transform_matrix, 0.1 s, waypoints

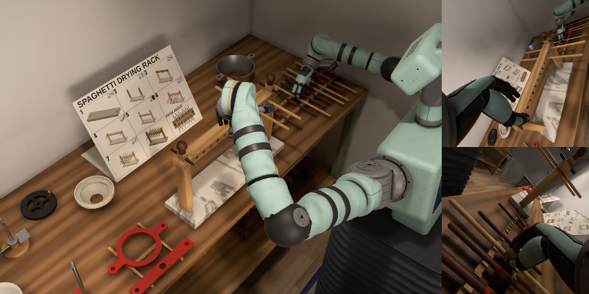R 568 -275 37, 0 11 -99, 5 99 11, 17, tips 12 25 104, 18 54 106, 4 54 105. L 440 331 386, 0 0 -100, -87 50 0, 35, tips 12 -16 105, 18 -63 105, 4 -63 105. Base. Camera -125 1042 1250, 44 -54 -72, -77 -64 1
right matrix: -0.999 0.046 0.001 0.568 0.045 0.993 0.108 -0.275 0.004 0.108 -0.994 0.037; gripper: 0.017; thumb: 0.012 0.025 0.104; index: 0.018 0.054 0.106; middle: 0.004 0.054 0.105
left matrix: -0.498 -0.867 -0.002 0.440 -0.867 0.498 -0.003 0.331 0.004 0.000 -1.000 0.386; gripper: 0.035; thumb: 0.012 -0.016 0.105; index: 0.018 -0.063 0.105; middle: 0.004 -0.063 0.105
base: 0.000 0.000 0.000

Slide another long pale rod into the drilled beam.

right matrix: -0.999 0.040 0.005 0.567 0.040 0.994 0.103 -0.275 -0.001 0.103 -0.995 0.030; gripper: 0.018; thumb: 0.013 0.026 0.104; index: 0.018 0.055 0.105
left matrix: -0.485 -0.874 0.001 0.440 -0.874 0.485 -0.005 0.332 0.004 -0.003 -1.000 0.386; thumb: 0.012 -0.015 0.104; index: 0.018 -0.063 0.106; middle: 0.003 -0.063 0.105
